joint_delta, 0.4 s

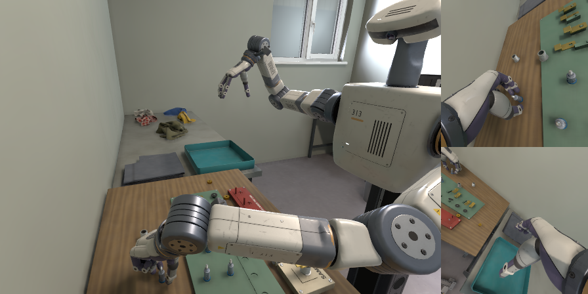R joints -49 82 99 119 96 -102 21, 349 -454 332, 0 0 -100, 100 0 0, 96, tips 15 -12 123, 21 106 124, 4 106 125, -13 107 122, -28 104 102. L joints 68 9 -50 43 72 -65 -40, 732 47 26, 3 -1 -100, -50 87 -2, 29, tips 15 -24 124, 24 -67 125, 6 -69 125, -10 -40 66, -21 -39 60. Torso joints 659. Base. Camera 740 439 457, -32 -88 -35, -94 34 0

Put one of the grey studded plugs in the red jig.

L500500500500499500501489t501491498i499504499m500505498r500499499l500500499 B500500500
